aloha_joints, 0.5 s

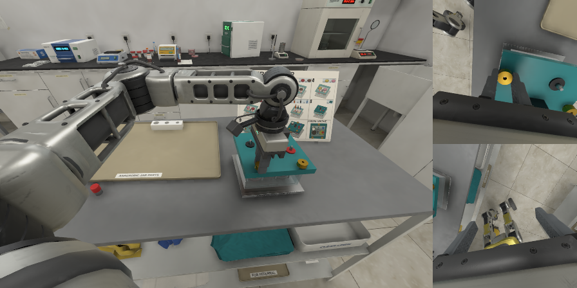R joints 140 57 -101 108 -53 111 -107, 330 -250 360, 0 0 -100, -29 -96 0, 110. L joints 92 31 -88 99 -88 92 -167, 441 96 136, 0 -1 -100, 83 56 0, 25. Torso joints 416. Base. Camera 114 43 451, 68 39 -62, 50 -86 0
[1.605, 0.539, -1.531, 1.732, -1.533, 1.614, -2.921, 0.23, 2.447, 0.988, -1.757, 1.889, -0.928, 1.931, -1.869, 1.00, 0.416, 0.000, 0.000, 0.000]

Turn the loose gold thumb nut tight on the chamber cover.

[1.613, 0.540, -1.546, 1.734, -1.536, 1.607, -1.889, 0.36, 2.445, 0.991, -1.759, 1.894, -0.930, 1.928, -1.868, 1.00, 0.417, 0.000, 0.000, 0.000]
